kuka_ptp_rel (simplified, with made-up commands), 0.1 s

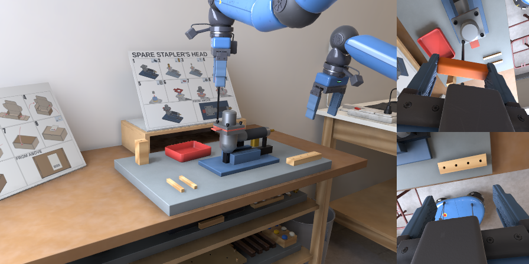R joints -7 9 103 -2 -101 8, 525 -169 203, 20 0 -98, -3 -100 0, 94. L joints -10 51 51 0 -102 -113, 695 102 297, 1 0 -100, -83 56 -1, 75. Torso joints 845. Base. Camera -102 741 419, 79 -56 -27, -58 -82 2

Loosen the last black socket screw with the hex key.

L: PTP_REL {A1 0.05, A2 0.04, A3 -0.33, A4 0.07, A5 0.28, A6 -6.07}
L: GRIP(65.4)
